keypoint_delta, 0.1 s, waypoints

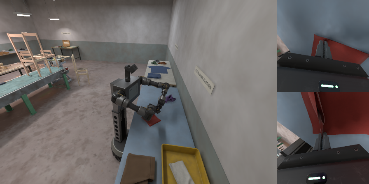R 108 1130 1219, -24 91 34, 52 41 -75, 5. L 260 1131 1325, -23 91 34, 52 41 -75, 3. Base. Camera 1180, 1 50 86, 100 -2 0

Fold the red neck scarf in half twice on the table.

R498506503497497503502501497 L498506502498497505502501498 B500500500
